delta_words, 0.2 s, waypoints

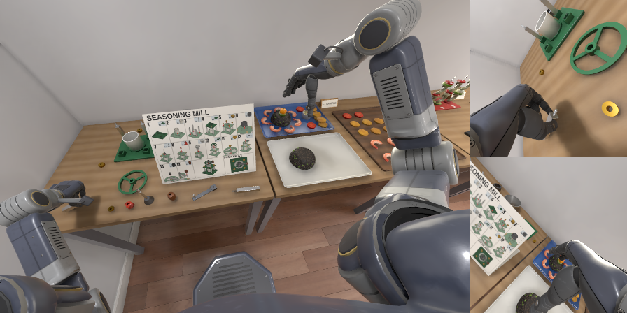R 196 281 435, 0 100 0, -41 0 91, 96, tips 15 -12 123, 21 106 124, 4 106 125, -13 107 122, -28 104 102. L -587 574 236, -32 95 -7, 22 0 -98, 4, tips 15 -34 125, 15 -61 125, 6 -44 70, -10 -40 62, -21 -40 56. Base. Camera 622, 0 79 62, 100 0 0

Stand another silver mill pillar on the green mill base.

R right 0 L left 15 up 21 near 4 tipnear 1 tipleft 4 close 3t500495499i500505499m500500500r500500501l500500500 B500500500
